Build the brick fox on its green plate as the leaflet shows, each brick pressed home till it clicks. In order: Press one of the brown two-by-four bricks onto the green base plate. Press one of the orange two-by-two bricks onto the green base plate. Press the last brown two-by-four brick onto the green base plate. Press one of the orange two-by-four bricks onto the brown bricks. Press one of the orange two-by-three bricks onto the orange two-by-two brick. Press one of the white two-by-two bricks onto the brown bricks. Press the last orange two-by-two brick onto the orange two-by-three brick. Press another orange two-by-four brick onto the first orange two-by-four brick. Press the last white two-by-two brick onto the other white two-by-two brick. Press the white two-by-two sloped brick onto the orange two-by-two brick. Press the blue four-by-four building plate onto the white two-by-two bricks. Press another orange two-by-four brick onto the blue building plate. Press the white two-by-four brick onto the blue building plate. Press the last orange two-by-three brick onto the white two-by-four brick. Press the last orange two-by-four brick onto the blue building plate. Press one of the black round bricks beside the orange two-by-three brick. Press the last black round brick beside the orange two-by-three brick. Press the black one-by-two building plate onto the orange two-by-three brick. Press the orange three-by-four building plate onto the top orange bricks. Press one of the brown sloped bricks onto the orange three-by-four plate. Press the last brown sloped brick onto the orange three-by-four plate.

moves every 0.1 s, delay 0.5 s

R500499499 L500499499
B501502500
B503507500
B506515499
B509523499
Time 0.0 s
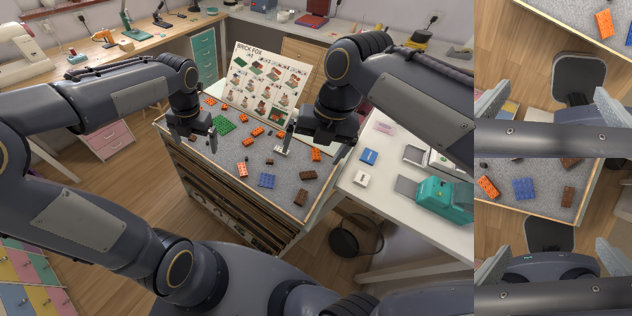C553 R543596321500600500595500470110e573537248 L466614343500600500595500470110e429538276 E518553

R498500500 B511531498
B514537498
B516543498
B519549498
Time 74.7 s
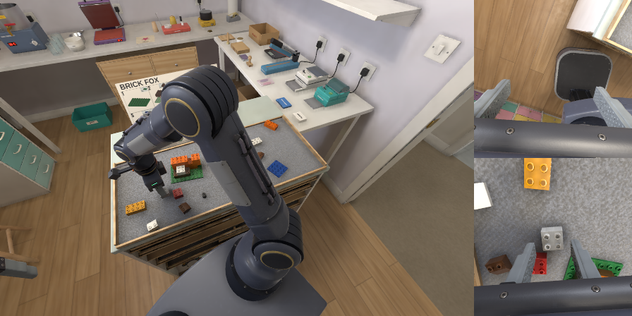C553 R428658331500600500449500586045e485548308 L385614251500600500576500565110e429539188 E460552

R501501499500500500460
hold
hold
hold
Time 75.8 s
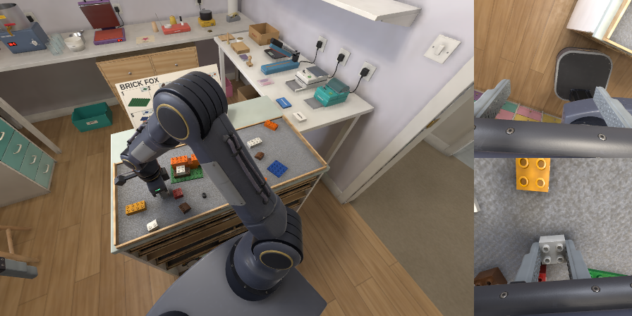C553 R428665331500600500449500586030e480551310 L385614251500600500576500565110e429539188 E460552

R510484514500536500500
R511489515500537500500
R511492515500537500500
R511494515500538500500e498499492
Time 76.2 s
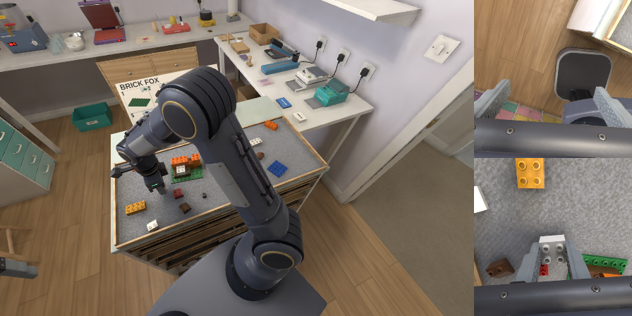C553 R429656332500600500458500591030e485547307 L385614251500600500576500565110e429539188 E460552

R511495514500538500500
R510495514500537500500
R511495514500538500500
R511495514500537500500
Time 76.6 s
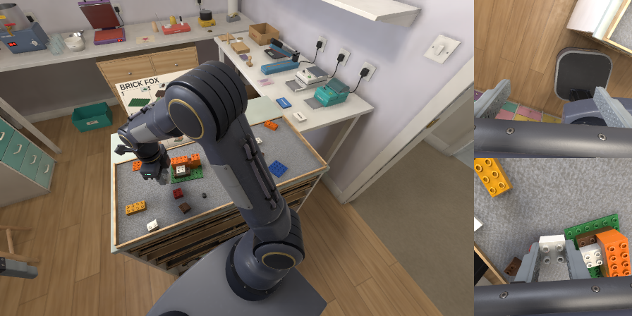C553 R433649338500600500506500600030e488545305 L385614251500600500576500565110e429539188 E460552

R511495514501537500500
R510496513500534500500
R508499510500527500500
R506502507500519500500
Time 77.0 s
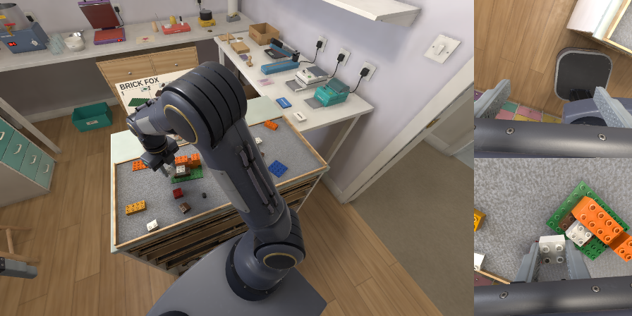C553 R437647344500600500558500581030e487544302 L385614251500600500576500565110e429539188 E460552

R503502503500509500500
R502501501500503500500
hold
R501499500
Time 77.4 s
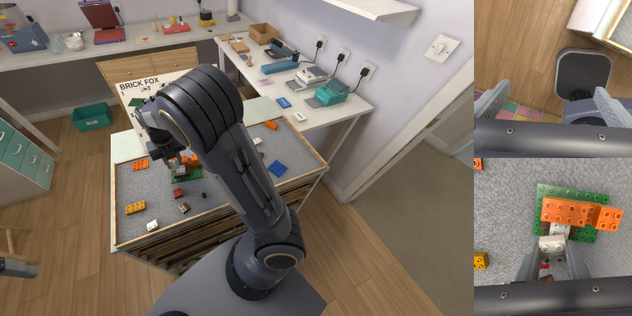C553 R441645350500600500591500541030e486544300 L385614251500600500576500565110e429539188 E460552

R501501500
R501509500
R501517501500501500500e490506502
R501518501
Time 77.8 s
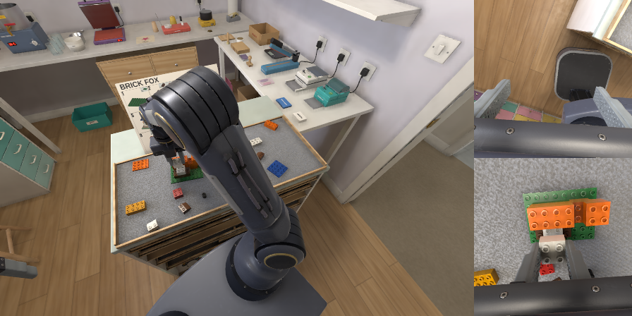C553 R442646352500600500597500524030e484545300 L385614251500600500576500565110e429539188 E460552

R501514500
R501508501
R501503502
R500501501
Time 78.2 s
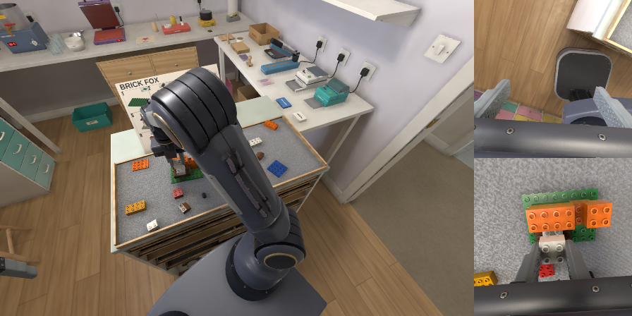C553 R442648352500600500597500524030e484546301 L385614251500600500576500565110e429539188 E460552

R500500499
R501500499
R502501499
R502503500
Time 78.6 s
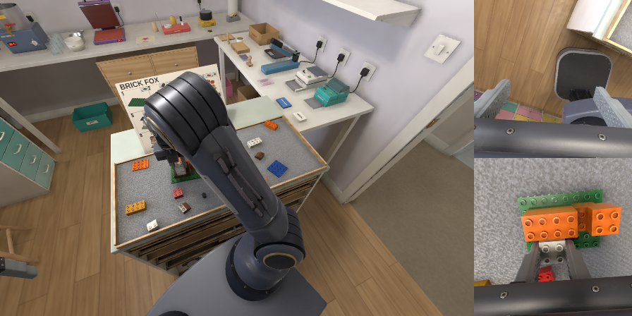C553 R442653353500600500597500523030e480548302 L385614251500600500576500565110e429539188 E460552

R501505500
R501508500
R501509499
R501508499
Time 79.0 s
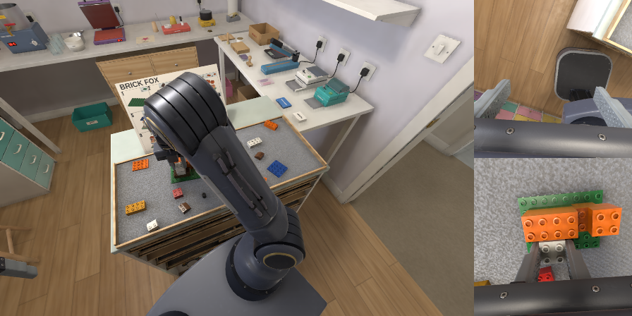C553 R442653353500600500597500523030e480548302 L385614251500600500576500565110e429539188 E460552

hold
hold
R501503499
R501500499500500500511
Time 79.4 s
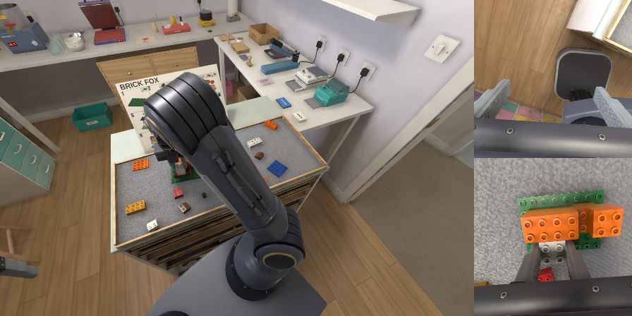C553 R442654353500600500597500523030e480549303 L385614251500600500576500565110e429539189 E460552

R501499499
hold
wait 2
R501499500
R501497500
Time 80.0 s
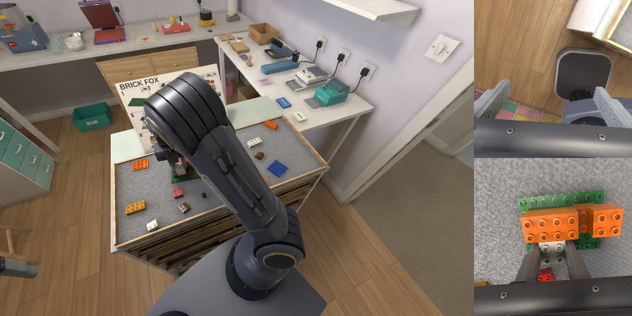C553 R442654353500600500597500523030e480548303 L385614251500600500576500565110e429539188 E460552

R501487500
R501477499
R500475495500499500500
R498480489500498500503
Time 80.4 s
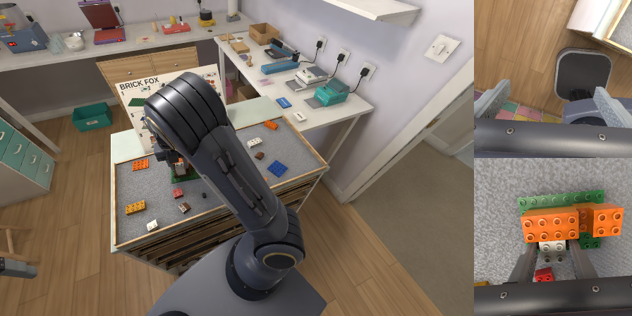C553 R442654353500600500597500523041e480548303 L385613251500600500576500565110e429539188 E460552

R493491473500495500500
R487501457500491500500
R484507447500489500500
R484509446500489500500e496497474
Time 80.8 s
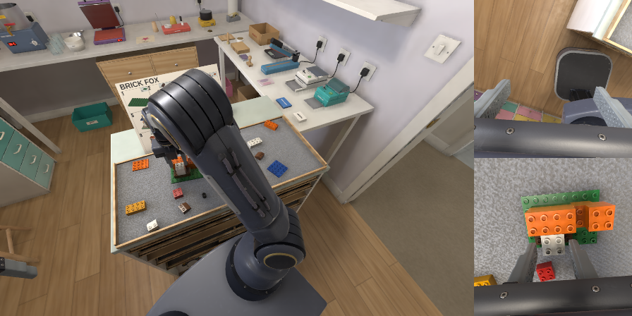C553 R442648352500600500597500523041e482547301 L385614251500600500576500565110e429539188 E460552

R484511444500489500500
R484511445500489500500
R484511445500489500500
R485509450499490500500
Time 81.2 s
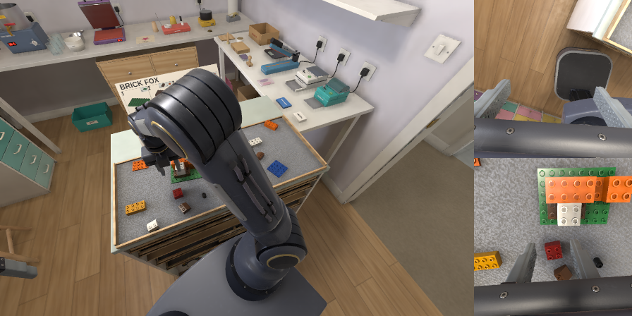C553 R438645339500600500595500532044e485543295 L385614251500600500576500565110e429539188 E460552

R489507461499492500500
R493505472500494501500
R497503486
hold
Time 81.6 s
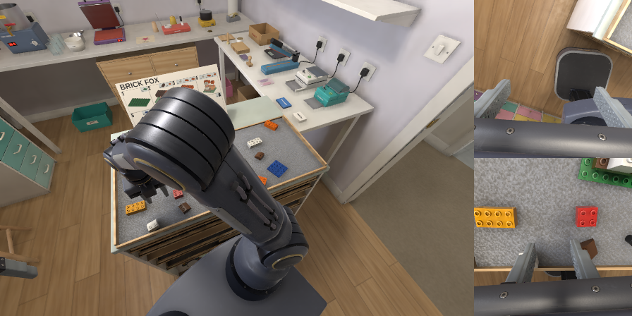C553 R431650316500600501588499548044e483543284 L385614251500600500576500565110e429539188 E460552

R501499500
hold
hold
hold
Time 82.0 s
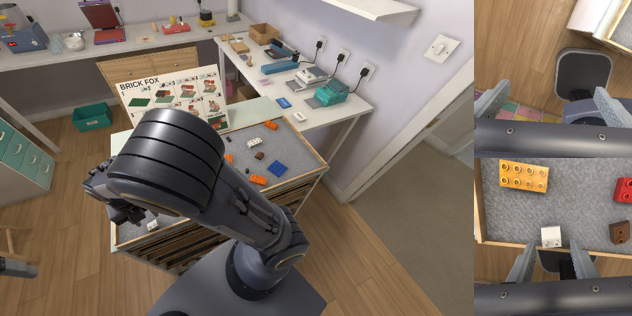C553 R426653301500600501582500557044e481544277 L385614251500600500576500565110e429539188 E460552

R501508500
R502517500499501500500
R502522500
R502521500
R502518499
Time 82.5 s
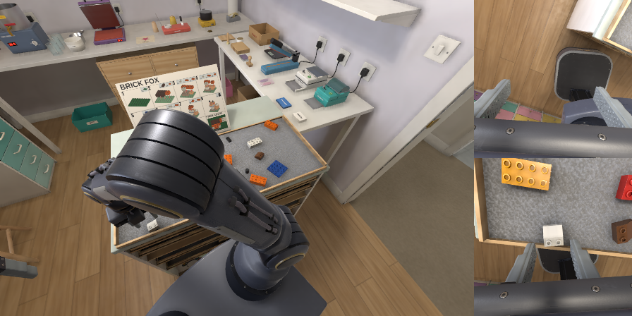C553 R426653301500600500583500556044e481544277 L385614251500600500576500565110e429539188 E460552

R502514499500500500460
R501508500501500500460
R501503500501500500460
R501500500
